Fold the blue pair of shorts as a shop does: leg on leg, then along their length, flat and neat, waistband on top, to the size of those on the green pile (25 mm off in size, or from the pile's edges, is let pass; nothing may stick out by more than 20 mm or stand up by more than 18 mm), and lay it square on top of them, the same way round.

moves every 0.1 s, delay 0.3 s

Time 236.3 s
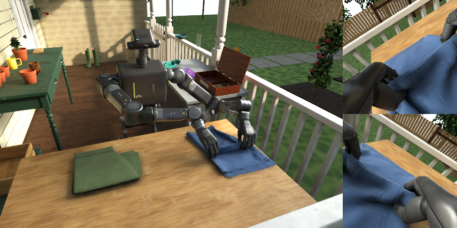C530 R554686472523597495544485411006t517544621i521564625m504567625r488568621l472562609e452638492 L593686485485597482480514597004t517458621i521439625m504437625r487438621l473441609e574675583

R497494500502501501500 L499494501t501483493
R497491500 L498491501i499515495l500501500
R498489500i500486496r500497500 L498489501
R498488501 L499488501t501483492m500508497l500502500
R498488501t501517492 L499488501t501482492
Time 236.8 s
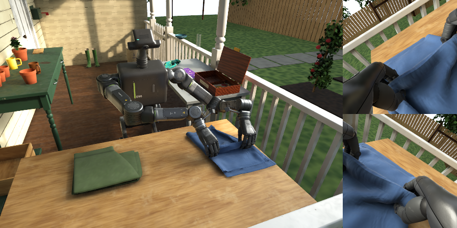C530 R554684473522597497543487411005t517544621i520564625m504564625r488566621l472562609e452637491 L593684485484597484479513597003t517457621i521439625m504439625r487438620l473441609e574674583

R498489501m500493498r500497499l500499500 L499489501
R498490500r500497499 L499489501r500501500
R498489500t501518492i499486495 L499489501i499516495m501509497l500501500
R498489500 L499489501
R498489501m501493497 L499489501i499516494
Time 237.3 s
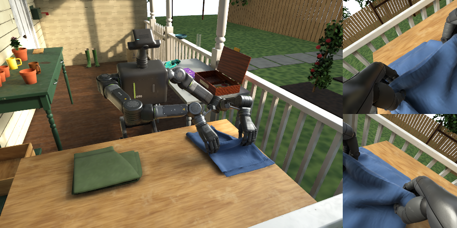C530 R553679473522597497543488410004t517543621i521563625m504562625r488564621l472561609e452634491 L593679485484597484479513597003t517457621i521439625m504439625r487439620l473442609e576672582

R498490501i500485495l500499500 L500489501t501480491i499517494m500509496r500501500l500502500
R498490501t501519491 L500490501
R498492501r500498500 L500493501
R498494500 L499494501
L499496501m500510496
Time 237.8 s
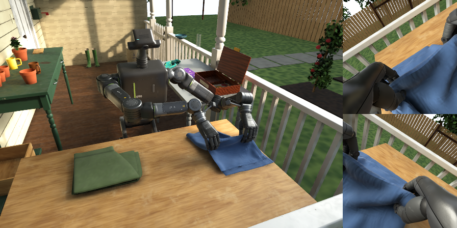C530 R553674473522597497543488411004t517544622i521563625m504562625r488563621l472560609e452632490 L593674486484597484479513597003t517458622i522440626m504440626r487440620l472444609e577670581

R499498500r500497499
Ll500501500
hold
Lt501479490i498517493
R498497501 L499496501
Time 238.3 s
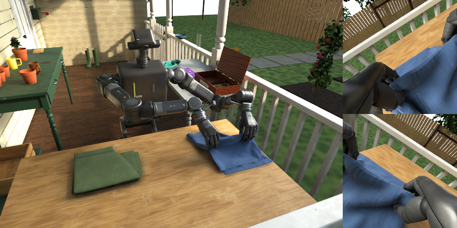C530 R553672473522598497543488410004t517544622i521563625m504562625r488562621l472560609e452631490 L593673486484597484479513597003t517458622i522440626m504440626r487440620l472444609e577669580

R498493501e501494500 L499493501
R498488501e501491500 L499488501
R498484501499500499500 L499484501499500500500
R498481501 L499480502
R498479501499500499500e501486500 L498479503499500500500
R498478502e501479501 L498478503499500499500
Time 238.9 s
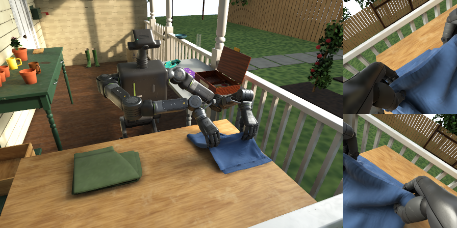C530 R553669473522597497543487411004t517544622i521563625m504562625r488562621l472560609e452629490 L593669486484597484479513597003t516458622i520440626m504440626r487440620l472444609e578668579

R497478503499500499500e502479501 L499477503499500499500
R497478503e501484501 L499477503499500500500r500501500
R497479503499500500500 L498478503499500500500
R497479503499500500500 L498478503499500500500
R498478503498500499500e501486502 L498478503498500499500
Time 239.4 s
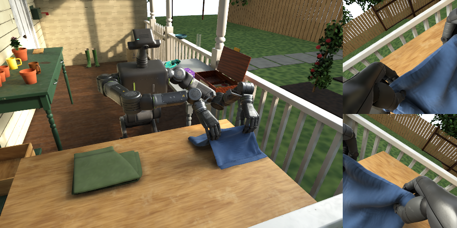C530 R553659474524597495543485411004t517544622i521563625m504562625r488562621l472560609e451621490 L593660487484597482480515597003t516458622i520440626m504440626r487440620l472445609e580664578

R497478504e501479503 L498478504
R497478504e501479504 L498478504
R497478504499500499500 L498478504499500500500
R497479503 L498479504499500500500
R497480504499500500500 L497479504
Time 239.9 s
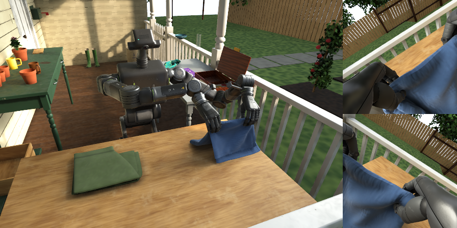C530 R553648475525597493543483411004t517544622i521563625m504562625r488562621l472560609e450612490 L592648488485597480480517596003t516458622i520440626m504440626r487441620l472445609e582659576

R497479504499500500500e500486504 L497478505499500499500
R496478505e499480505 L497478506498500499500
R496479506499500499500e499478506 L497479506
R496478506e500485505 L497479506499500500500
R496479506499500499500e500489504 L497478507499500500500
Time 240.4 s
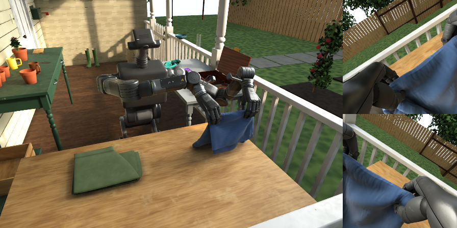C530 R552638477525596492543481412004t517544622i521563625m504562625r488562621l472560609e450604492 L592638490485596478480519596003t516458622i520440626m504440626r487441620l472445609e584654574

R496481506499500500500e501488504 L496480507499500500500
R496478507498500499500e498479508 L497478507
R495479508e500481508 L496479508499500499500
R495479508499500499500e499484507 L496479508498500499500
R495479508e500489506 L496479508
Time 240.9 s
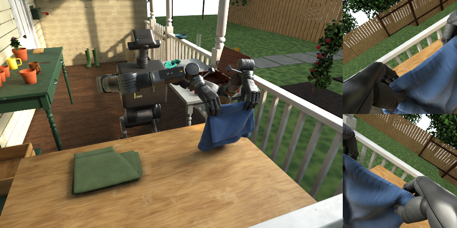C530 R551628480526596490543479412004t517544622i521563625m504562625r488562621l472560609e449596494 L591628493485596476480520596003t516458622i520440626m504440626r487441620l472445609e586649572

R495479508499500499500e501487507 L496479508499500500500
R495480508e499483509 L496479509499500500500e505485507
R495481508499500500500e499482510 L496481508e506485511
R496483508499500500500 L496484508499500499500
R496488506499500500500 L497488505499500500500
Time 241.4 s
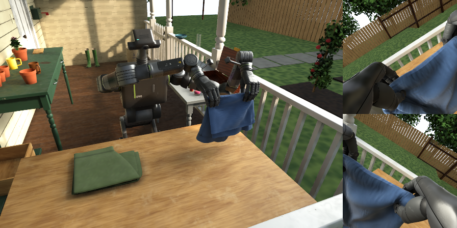C530 R550619484527595488542477412004t517544622i521564625m504562625r488562621l472560609e448590496 L589619496486596474480522595003t516458622i520440626m504440626r487441620l472445609e587645571

R497492502 L498492503
hold
hold
hold
hold
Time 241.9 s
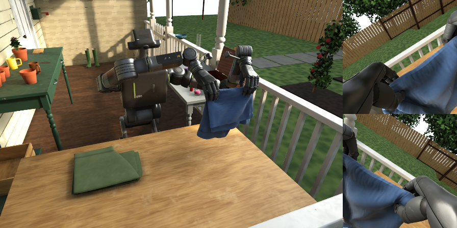C530 R549613486527595487543476413004t518544622i521564625m504562625r488562621l472560609e447584499 L589613499486595473480524595003t516458622i520440626m504440626r487441620l472445609e588640574

hold
hold
hold
hold
hold
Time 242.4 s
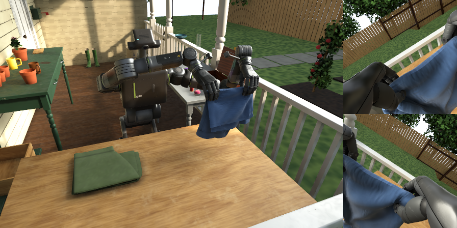C530 R549613486527595487543476413004t518544622i521564625m504562625r488562621l472560609e447584499 L589613499486595473480524595003t516458622i520440626m504440626r487441620l472445609e588640574

hold
hold
hold
hold
hold
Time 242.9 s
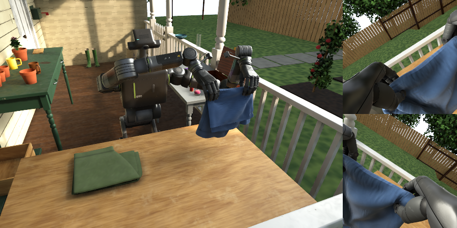C530 R549613486527595487543476413004t518544622i521564625m504562625r488562621l472560609e447584499 L589613499486595473480524595003t516458622i520440626m504440626r487441620l472445609e588640574

hold
hold
hold
hold
hold
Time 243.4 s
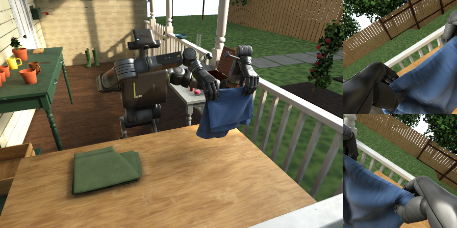C530 R549613486527595487543476413004t518544622i521564625m504562625r488562621l472560609e447584499 L589613499486595473480524595003t516458622i520440626m504440626r487441620l472445609e588640574

hold
hold
hold
hold
hold
hold
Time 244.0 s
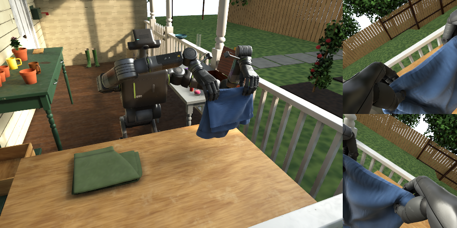C530 R549613486527595487543476413004t518544622i521564625m504562625r488562621l472560609e447584499 L589613499486595473480524595003t516458622i520440626m504440626r487441620l472445609e588640574

hold
hold
hold
hold
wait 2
B499498500
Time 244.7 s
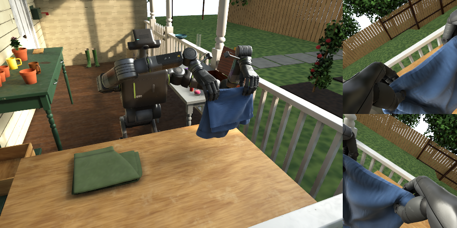C530 R549613486527595487543476413004t518544622i521564625m504562625r488562621l472560609e447584499 L589613499486595473480524595003t516458622i520440626m504440626r487441620l472445609e588640574

B497490500
R497498501 L498497501 B493478500
B490466500
B486456500
B483447500
B481440500
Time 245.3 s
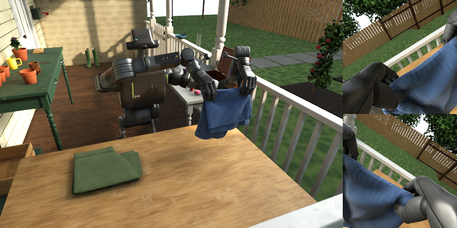C530 R542613486527595487543476413004t518544622i521564625m504562625r488562621l472560609e438584499 L581614499485595473480524595003t516458622i520440626m504440626r487441620l472445609e580640573

B481438500
B480436500
B480438500
B482443500
B484448500
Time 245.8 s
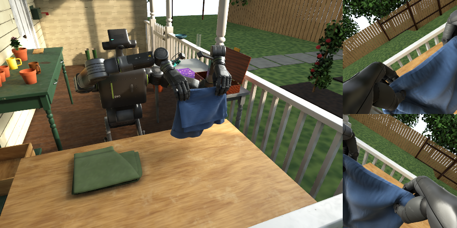C530 R508613486527595487543476413004t518544622i521564625m504562625r488562621l472560609e406584499 L548613499486595473480524595003t516458622i520440626m504440626r487441620l472445609e548640573

R500499501 B487457500
B490467500
B494480500
B497491500
hold
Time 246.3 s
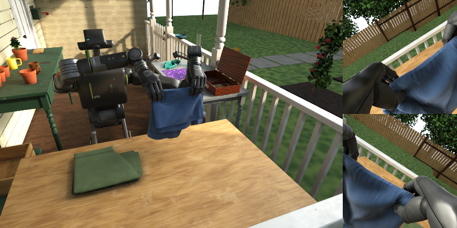C530 R481613486528595487543476413004t518544622i521564625m504562625r488562621l472560609e380584499 L521613498486595473480524595003t516458622i520440626m504440626r487441620l472445609e522640573

hold
hold
hold
hold
hold
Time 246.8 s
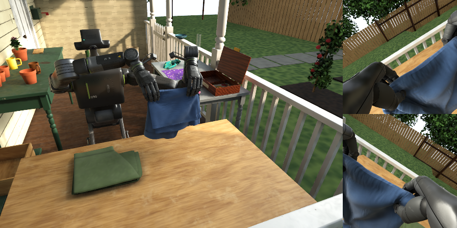C530 R481613486527595487543476413004t518544622i521564625m504562625r488562621l472560609e378584499 L521614498485595473480524595003t516458622i520440626m504440626r487441620l472445609e519640573

hold
hold
R494499500 L494499501
R487499500 L487499500e501499505
R479499499501500500500 L480499499501500500500e502496508
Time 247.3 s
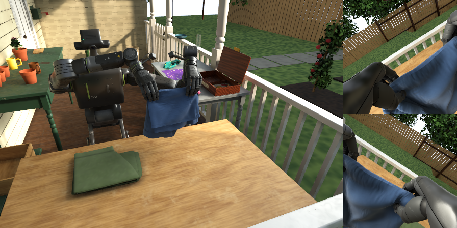C530 R480613486527595487543476413004t518544622i521564625m504562625r488562621l472560609e378584499 L520613498486595473480524595003t516458622i520440626m504440626r487441620l472445609e519640573

R474500500 L475499499e502496505
R471501500502501501500 L472500499501501500500e500499499
R470501499 L470501499502501500500e499500495
R469499499 L470500499e500496498
R469501500501500501500 L469500499e501494500
